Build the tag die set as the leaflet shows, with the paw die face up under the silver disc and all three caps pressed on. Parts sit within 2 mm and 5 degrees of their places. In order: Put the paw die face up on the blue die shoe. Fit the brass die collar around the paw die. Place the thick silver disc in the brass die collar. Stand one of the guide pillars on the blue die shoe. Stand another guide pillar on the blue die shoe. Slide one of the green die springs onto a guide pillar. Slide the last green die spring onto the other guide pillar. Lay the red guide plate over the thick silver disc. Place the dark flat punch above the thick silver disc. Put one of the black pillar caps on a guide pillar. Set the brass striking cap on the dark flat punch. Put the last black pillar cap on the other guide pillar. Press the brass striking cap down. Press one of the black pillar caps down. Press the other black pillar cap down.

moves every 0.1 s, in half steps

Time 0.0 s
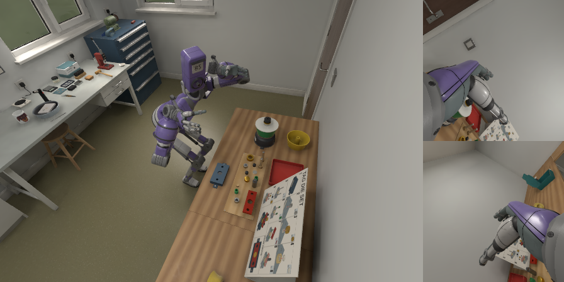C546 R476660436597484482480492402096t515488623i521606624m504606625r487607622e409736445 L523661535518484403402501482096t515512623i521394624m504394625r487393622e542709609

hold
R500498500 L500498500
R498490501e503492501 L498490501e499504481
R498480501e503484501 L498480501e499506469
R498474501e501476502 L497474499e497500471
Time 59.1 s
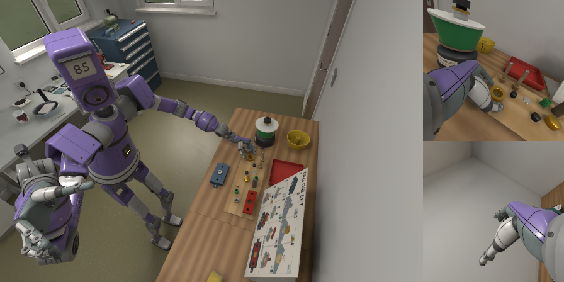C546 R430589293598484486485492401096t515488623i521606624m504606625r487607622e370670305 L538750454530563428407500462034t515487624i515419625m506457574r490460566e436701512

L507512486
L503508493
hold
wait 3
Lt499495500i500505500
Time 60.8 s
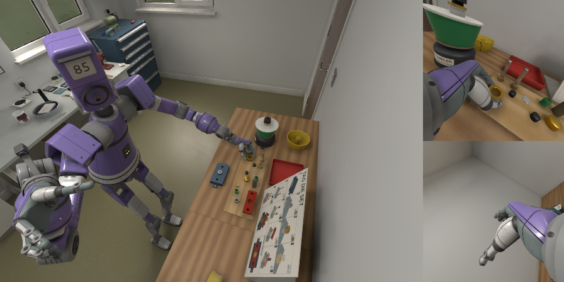C546 R430589293598484487485492401096t515488623i521606624m504606625r487607622e370670305 L538752453530563428407500462022t515480624i515428625m506457571r490460563e437702509

L482480488m500500497r500500497
L460472476t501489498m500500497
L432472459m500500497r500500497
L413476450e441532509
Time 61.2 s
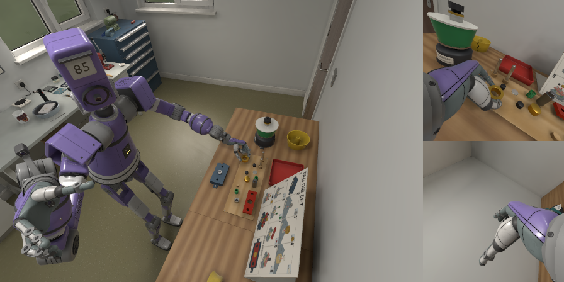C546 R430589293598483487485492401096t515488623i521606624m504606625r487607622e370670305 L527746446530563428408500462022t514480624i515428626m506457568r490460560e429706511

L407478447m500500497r500499497e438532505
L408480446500502500500
L407484445m500500497r500499498
L410484445
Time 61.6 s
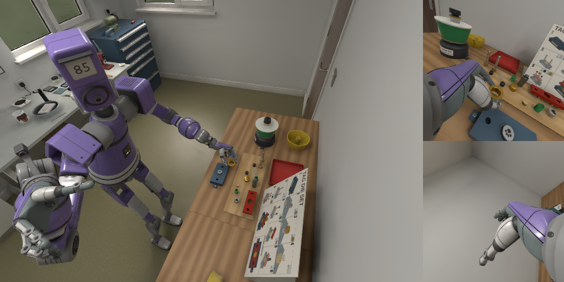C546 R430589293598483487485492401096t515488623i521606624m504606625r487607622e370670305 L507742435530563428407500462022t514480624i515428626m506457564r490459557e416713511

L408490446m500499498r500499499
L425498457
L451510470e466514485
L473512482e482508491
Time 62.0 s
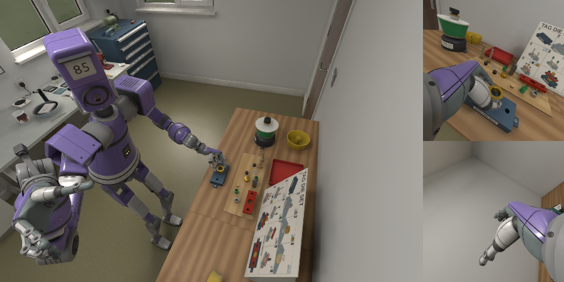C546 R430589293598483486485493401096t515488623i521606624m504606625r487607622e370670305 L493742427530563428407500462022t514480624i515428626m506456563r490458556e404719506

L490508492e493502497
hold
hold
hold
hold
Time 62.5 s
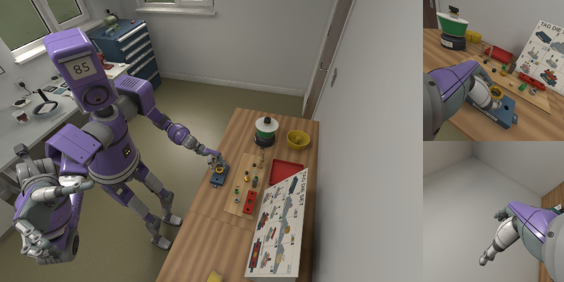C546 R430589293598484487485492401096t515488623i521606624m504606625r487607622e370670305 L493743426529563428407500463022t514480624i515428626m506456563r490458556e403719506

L501504502
L501508502
L501510502
L500512500
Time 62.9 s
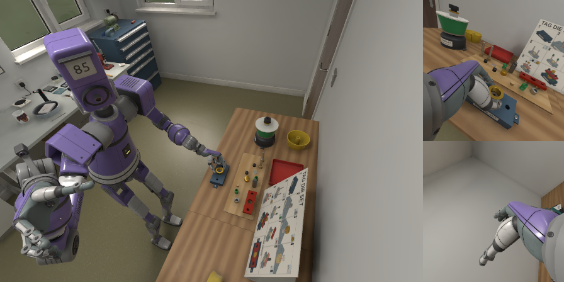C546 R430589293598484487485492401096t515488623i521606624m504606625r487607622e370670305 L493745426529563428407500463022t514480624i515428626m506456563r490458556e403719506

L500512500
L500512500
hold
hold
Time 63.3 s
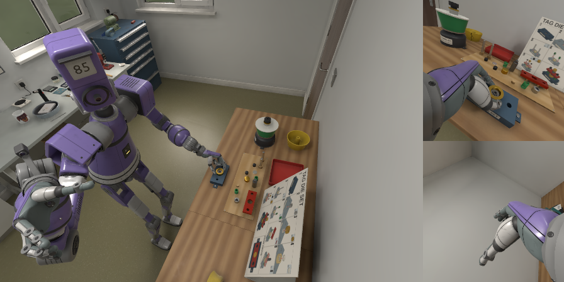C546 R430589293598484487485492401096t515488623i521606624m504606625r487607622e370670305 L493747426529563428407500463022t514480624i515428626m506456563r490458556e402720505

L500500500
hold
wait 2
L500500500t501495499i500506499
L500502500t500501500i500501500
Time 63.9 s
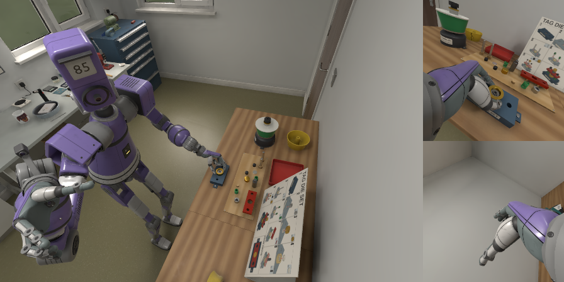C546 R430589293598484487485492401096t515488623i521606624m504606625r487607622e370670305 L493747426529563428407500463023t515480624i514428626m506456563r490458556e402720505

Li500499500
Lt500501500i501498500
Lt500501500i500497500
Lt500503500i500497500
Lt500505500i500494500m500501504r500501504
Lt500503500i500496500m500500506r500501505
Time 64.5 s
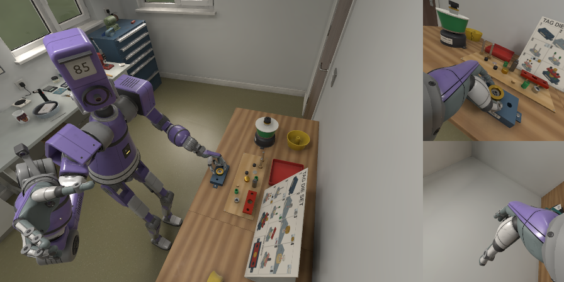C546 R430589293598484487485492401096t515488623i521606624m504606625r487607622e370670305 L493747426529563428407500463031t514485624i515422626m506456565r490458558e402720505

Lm500500506r500501505
L500498500m500500506r500501505
L501482504504504499500m500500505r500501505
L502464511508510497500m500500504
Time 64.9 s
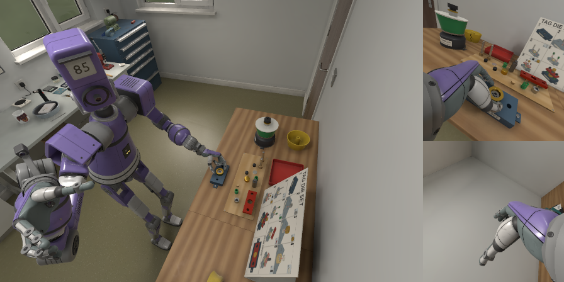C546 R430589292598484487485493401096t515488623i521606624m504606625r487607622e370670305 L493745427528564429406502465032t514486624i515421626m506456573r490460565e403719506

L511456512512520497500
L522458512518526495500
L532462508520528494500
L537472504520530494500
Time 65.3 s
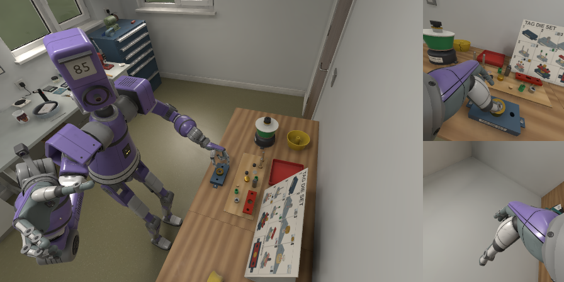C546 R430589293598483487485492401096t515488623i521606624m504606625r487607622e370670305 L498737429518572433402509483032t514486624i515421626m506456574r490460566e416710515

L540480502520530494500
L542484501522530493500
L540488499520530494500
L543490500520530494500
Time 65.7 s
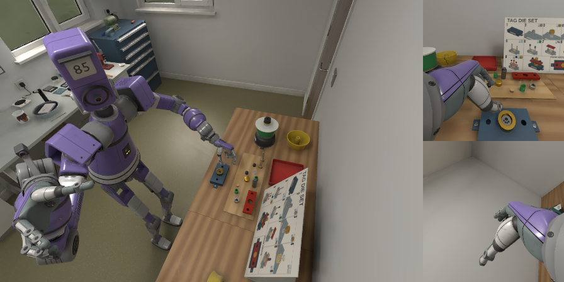C546 R430589293598484486485492401096t515488623i521606624m504606625r487607622e370670305 L506734429507582443401514508032t514486624i515421626m506456574r490460566e431699519

L542494498520528494500
L544494497520528494500
L544496497522530493500
L543498495520528494500
